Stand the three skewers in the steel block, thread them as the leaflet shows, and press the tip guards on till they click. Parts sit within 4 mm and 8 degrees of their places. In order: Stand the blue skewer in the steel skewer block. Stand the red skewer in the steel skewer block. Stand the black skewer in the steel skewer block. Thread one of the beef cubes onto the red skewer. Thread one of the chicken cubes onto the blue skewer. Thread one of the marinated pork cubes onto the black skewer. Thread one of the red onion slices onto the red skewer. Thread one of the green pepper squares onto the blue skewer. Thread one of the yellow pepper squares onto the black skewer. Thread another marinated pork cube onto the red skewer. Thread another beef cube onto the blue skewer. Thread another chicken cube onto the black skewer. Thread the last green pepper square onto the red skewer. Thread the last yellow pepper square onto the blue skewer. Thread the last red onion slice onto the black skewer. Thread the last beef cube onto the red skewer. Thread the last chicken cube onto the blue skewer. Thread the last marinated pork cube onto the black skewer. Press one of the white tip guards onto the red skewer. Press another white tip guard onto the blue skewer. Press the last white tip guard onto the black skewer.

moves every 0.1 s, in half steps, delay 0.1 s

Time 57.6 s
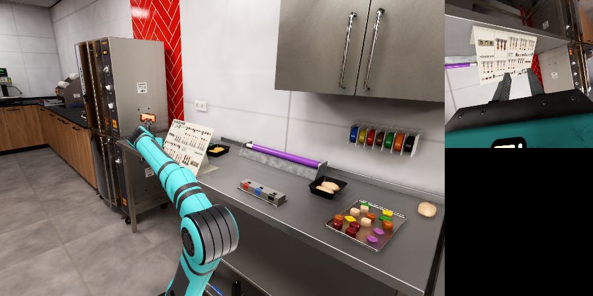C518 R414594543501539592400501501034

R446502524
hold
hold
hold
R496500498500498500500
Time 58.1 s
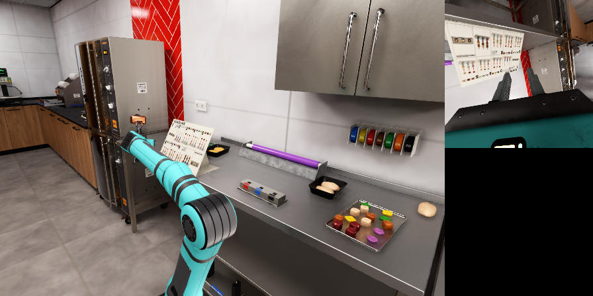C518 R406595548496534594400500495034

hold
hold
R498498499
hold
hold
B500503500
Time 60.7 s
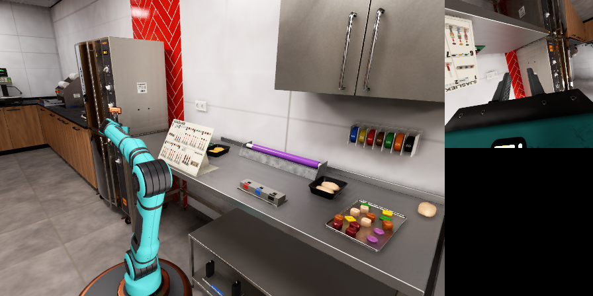C518 R350595614495535594400500494034

B491580500
B491581500
B491582500
B491582500
B490582501
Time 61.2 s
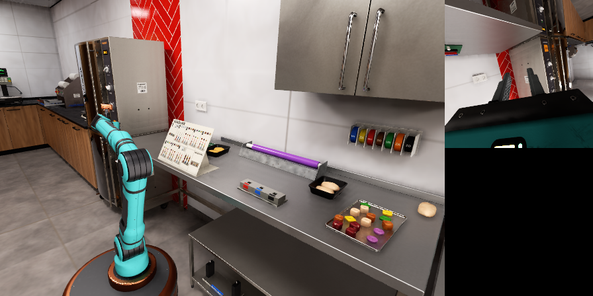C518 R321595649495535594400500494034

B490582501
B491582500
B491581500
B491579500
B491577500
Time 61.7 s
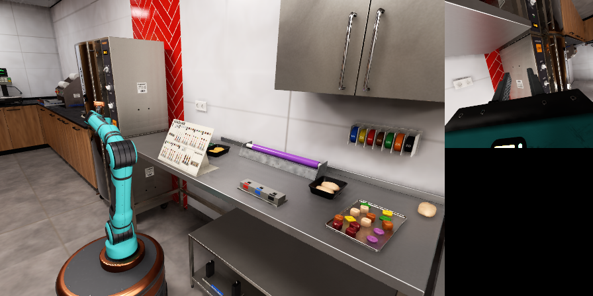C518 R295595680495535594400500494034

B492575500
B492574500
B492572500
B492569500
B492565500
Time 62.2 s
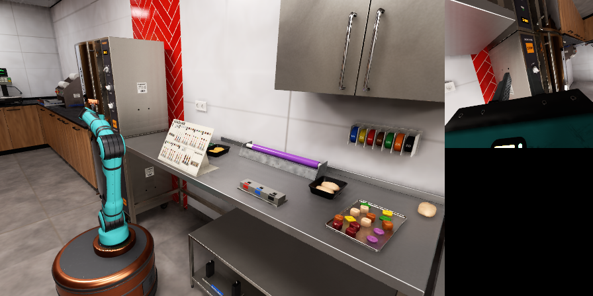C518 R272595708495535594400500494034

B493562500
B493558500
B494555500
B494551500
B495547500
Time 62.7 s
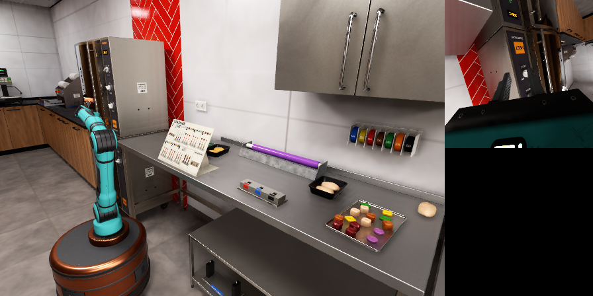C518 R254595730495535594400500494034

B495542501
B496538501
B496533500
B497528500
B497523500
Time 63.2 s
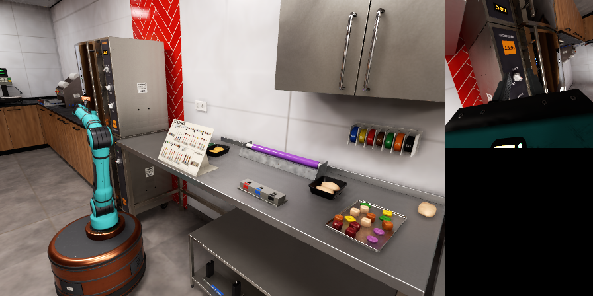C518 R242595743495535594400500494034

B498519500
B498514500
B499508500
hold
hold
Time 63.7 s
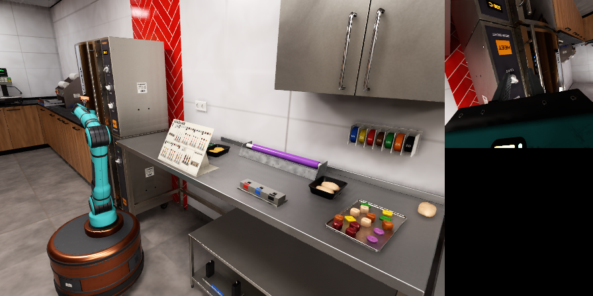C518 R237595749495535594400500494034

hold
hold
R500500500
R511498496498502499500
R530498492496502500500
R565498483489506500500
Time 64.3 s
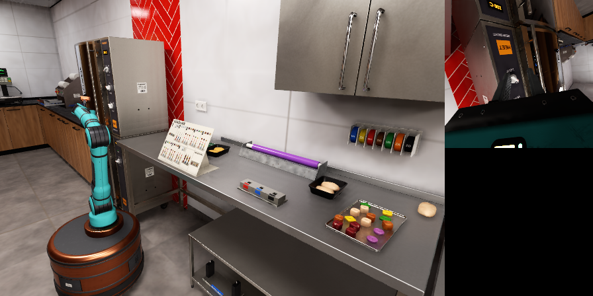C518 R239595749495535593400500495034

R600498476483510499500
R629498469477512499500
R644498467474514500500
R647498465472516500500
R643498465470516500500
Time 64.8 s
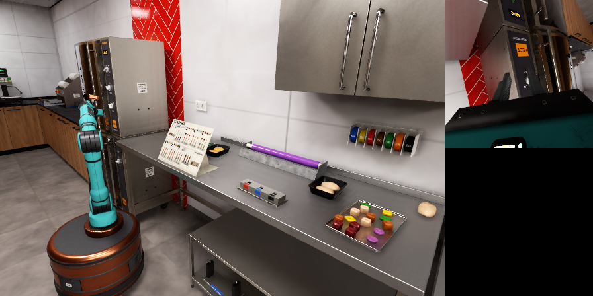C518 R259595744500546589400500500034

R638498467470516500500
R635498469470516501500
R633498469468516501500
R632496469468516502500
R630498470467516503500
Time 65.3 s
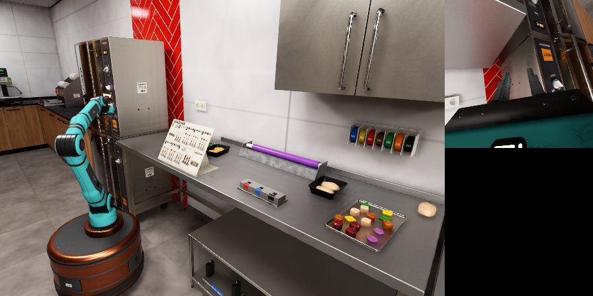C518 R287595738508564577401500511034

R630498470467516504500
R631498471465516504500
R635498470463518505500
R638498468461520506500
R647498466459522507500
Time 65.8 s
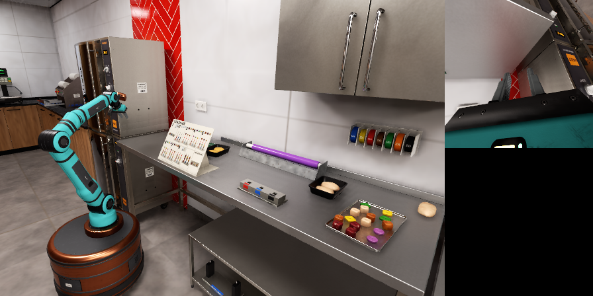C518 R309594733512577562402500520034

R655496465460524509500
R666498462458526510500
R676498461459528512500
R683500459461532514500
R687500456464534514500
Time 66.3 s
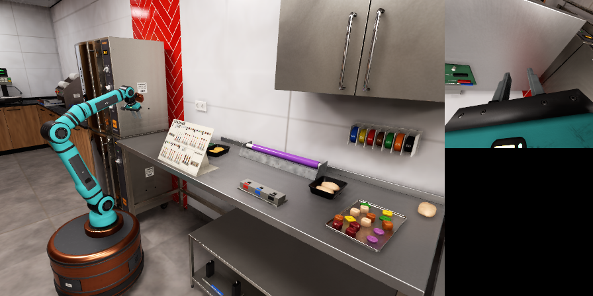C518 R342594725513592536407499536034

R689502455468538513500
R689504455470540513500
R688504457475542513500
R688506457479544511500
R688506458483546511500
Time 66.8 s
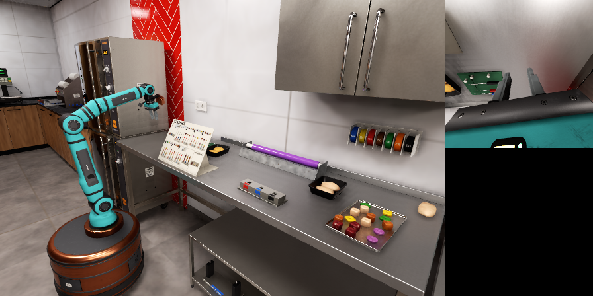C518 R373595719511598518417499556034

R688508460485548509500
R688510459487548509500
R688510459488548507500
R687510460490548510500
R686510460490550510500
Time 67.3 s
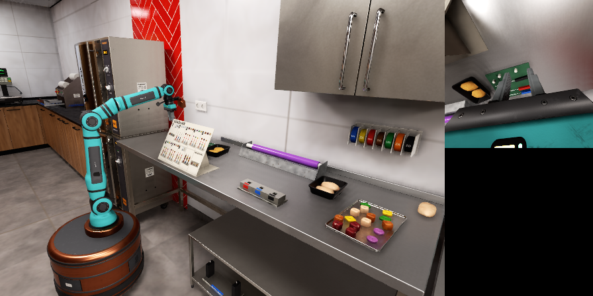C518 R411596711507600507439499580034

R684510462491548511500
R672510465491546509500
R650508469493540508500
R616506477495532506500
R580504483496522505500
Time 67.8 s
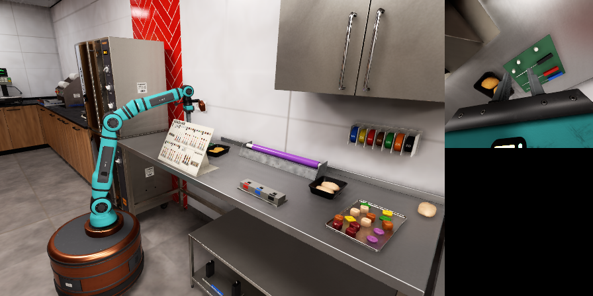C518 R442598705501600501464499593034

hold
hold
R505498497
hold
R500498500
